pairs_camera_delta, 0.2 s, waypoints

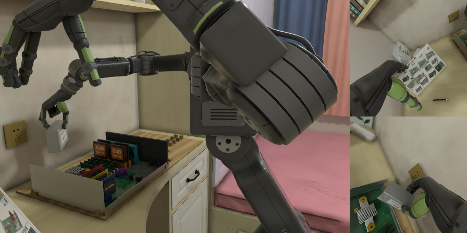R -431 35 1106, 3 96 27, -99 7 -13, 35, tips 15 22 124, 24 71 126, 6 72 125, -10 42 57, -22 41 52. L -180 -58 463, 1 96 26, 99 2 -10, 96, tips 15 12 123, 21 -106 124, 4 -106 125, -13 -107 122, -28 -104 102. Base. Camera 531, -1 -97 -25

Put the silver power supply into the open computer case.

R: position x=+40 y=+2 z=+7 rotation rx=+0.4 ry=-18.2 rz=-5.6 grip=-15 thumb thumb_x=+2 thumb_y=+25 thumb_z=-7 index index_x=-2 index_y=-14 index_z=-3 middle middle_x=+0 middle_y=-12 middle_z=-5 ring ring_x=+0 ring_y=+1 ring_z=-1 little little_x=+0 little_y=+0 little_z=+0 | L: position x=+0 y=+0 z=+0 rotation rx=-0.1 ry=+0.0 rz=+0.0 | base forward=+0 left=+0 turn_left=+0.0
